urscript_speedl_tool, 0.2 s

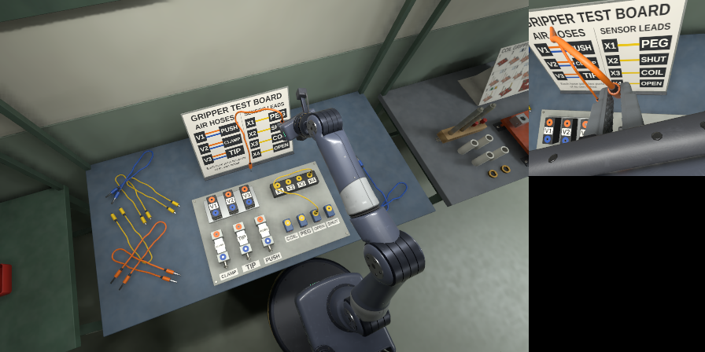R 86 713 481, -36 78 51, 82 0 58, 12. Base. Camera 1086, 3 92 39, 100 -3 0

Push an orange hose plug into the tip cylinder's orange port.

speedl(in_tool([0.000, -0.002, -0.001, 0.00, 0.00, 0.00]), a=5)
rq_move(254)
set_base([0.001, 0.040, 0.00])
